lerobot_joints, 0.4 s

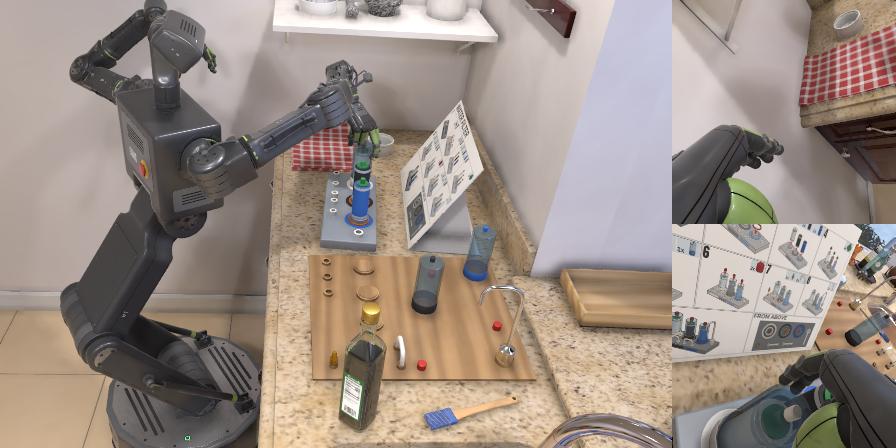R joints 111 5 -111 66 91 -109 133, 554 -101 155, 0 0 -100, 16 -99 0, 80, tips 14 -1 125, 24 95 126, 6 94 126, -10 42 59, -22 40 53. L joints 112 107 -62 131 103 -98 26, 260 405 250, 0 -1 -100, -100 0 0, 96, tips 15 12 123, 21 -106 124, 4 -106 125, -13 -107 122, -28 -104 102. Torso joints 421. Base. Camera -466 -1403 1022, 48 67 -57, 83 -55 7
{"right_j1.pos": 111.3, "right_j2.pos": 5.5, "right_j3.pos": -110.8, "right_j4.pos": 65.9, "right_j5.pos": 90.7, "right_j6.pos": -109.0, "right_j7.pos": 132.7, "right_grip.pos": 84, "right_thumb_x.pos": 13.5, "right_thumb_y.pos": -1.0, "right_thumb_z.pos": 124.7, "right_index_x.pos": 24.1, "right_index_y.pos": 95.0, "right_index_z.pos": 125.9, "right_middle_x.pos": 6.4, "right_middle_y.pos": 94.0, "right_middle_z.pos": 125.7, "right_ring_x.pos": -10.0, "right_ring_y.pos": 41.9, "right_ring_z.pos": 58.7, "right_little_x.pos": -22.0, "right_little_y.pos": 40.4, "right_little_z.pos": 53.2, "left_j1.pos": 112.2, "left_j2.pos": 107.2, "left_j3.pos": -61.6, "left_j4.pos": 131.2, "left_j5.pos": 102.8, "left_j6.pos": -97.5, "left_j7.pos": 26.3, "left_grip.pos": 100, "left_thumb_x.pos": 15.0, "left_thumb_y.pos": 12.0, "left_thumb_z.pos": 123.1, "left_index_x.pos": 21.1, "left_index_y.pos": -105.7, "left_index_z.pos": 124.2, "left_middle_x.pos": 4.0, "left_middle_y.pos": -106.2, "left_middle_z.pos": 125.3, "left_ring_x.pos": -12.5, "left_ring_y.pos": -106.9, "left_ring_z.pos": 121.5, "left_little_x.pos": -28.1, "left_little_y.pos": -104.4, "left_little_z.pos": 102.2, "t1.pos": 421.1, "forward.pos": 0.0, "left.pos": 0.0, "turn_left.pos": 0.0}

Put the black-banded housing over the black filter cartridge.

{"right_j1.pos": 111.8, "right_j2.pos": 5.5, "right_j3.pos": -110.5, "right_j4.pos": 65.8, "right_j5.pos": 90.8, "right_j6.pos": -109.6, "right_j7.pos": 132.4, "right_grip.pos": 85, "right_thumb_x.pos": 14.9, "right_thumb_y.pos": -1.8, "right_thumb_z.pos": 123.8, "right_index_x.pos": 24.1, "right_index_y.pos": 95.0, "right_index_z.pos": 125.3, "right_middle_x.pos": 6.4, "right_middle_y.pos": 95.4, "right_middle_z.pos": 125.5, "right_ring_x.pos": -10.0, "right_ring_y.pos": 41.1, "right_ring_z.pos": 64.0, "right_little_x.pos": -21.7, "right_little_y.pos": 39.3, "right_little_z.pos": 57.9, "left_j1.pos": 112.2, "left_j2.pos": 107.2, "left_j3.pos": -61.6, "left_j4.pos": 131.2, "left_j5.pos": 102.8, "left_j6.pos": -97.5, "left_j7.pos": 26.3, "left_grip.pos": 100, "left_thumb_x.pos": 15.0, "left_thumb_y.pos": 12.0, "left_thumb_z.pos": 123.1, "left_index_x.pos": 21.1, "left_index_y.pos": -105.6, "left_index_z.pos": 124.2, "left_middle_x.pos": 4.0, "left_middle_y.pos": -106.2, "left_middle_z.pos": 125.3, "left_ring_x.pos": -12.6, "left_ring_y.pos": -106.9, "left_ring_z.pos": 121.5, "left_little_x.pos": -28.2, "left_little_y.pos": -104.3, "left_little_z.pos": 102.2, "t1.pos": 421.1, "forward.pos": 0.1, "left.pos": 0.0, "turn_left.pos": 0.0}
